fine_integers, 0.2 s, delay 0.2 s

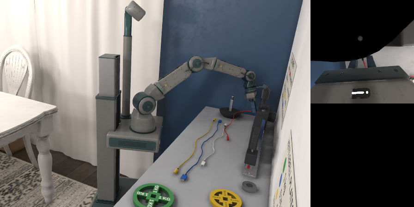R 747 173 65, 31 -12 -94, -35 -94 1, 24. Base. Camera 231 -1399 599, -7 94 -33, 99 10 6
74749,17274,6457,29848,-5396,5040,2378,0,0,0

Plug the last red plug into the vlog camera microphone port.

73896,17374,7496,29830,-5462,5032,2378,5,0,3
